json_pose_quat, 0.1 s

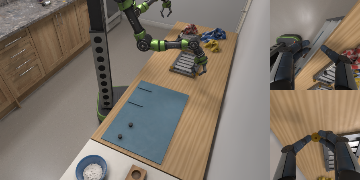R 609 -448 967, 0 -1 -100, -80 61 -1, 17, tips 0 -17 144, 12 17 146, -12 17 146. L 541 475 998, 0 -1 -100, 100 -4 0, 30, tips 0 24 145, 12 -23 146, -12 -23 147. Base. Camera 71 -1562 1904, 5 72 -69, 100 -7 0
{"right": {"position": [0.609, -0.448, 0.967], "rotation": [0.001, -0.444, 0.896, -0.004], "gripper": 0.017, "thumb": [0.000, -0.017, 0.144], "index": [0.012, 0.017, 0.146], "middle": [-0.012, 0.017, 0.146]}, "left": {"position": [0.541, 0.475, 0.998], "rotation": [0.002, 0.721, 0.693, -0.001], "gripper": 0.030, "thumb": [0.000, 0.024, 0.145], "index": [0.012, -0.023, 0.146], "middle": [-0.012, -0.023, 0.147]}, "base": [0.000, 0.000, 0.000]}

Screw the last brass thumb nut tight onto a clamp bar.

{"right": {"position": [0.608, -0.449, 0.966], "rotation": [0.000, -0.443, 0.897, -0.004], "gripper": 0.002, "thumb": [0.000, -0.008, 0.141], "index": [0.012, 0.009, 0.143], "middle": [-0.012, 0.008, 0.143]}, "left": {"thumb": [0.000, 0.023, 0.145], "index": [0.012, -0.022, 0.146]}}
